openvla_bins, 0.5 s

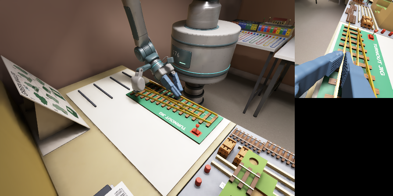R 134 -17 685, 59 79 -17, -73 42 -54, 3. Base. Camera 1126, -2 -80 -60

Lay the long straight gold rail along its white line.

128 131 130 128 128 128 0 128 128 128
